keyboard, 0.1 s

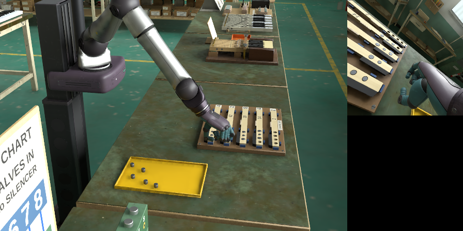R 157 748 1366, 0 100 0, 98 0 -20, 16, tips 17 25 107, 17 69 108, 6 43 74, -10 40 66, -22 39 60. Base. Camera 1621, 0 42 91, 100 0 0

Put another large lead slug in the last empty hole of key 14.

> a23 s10
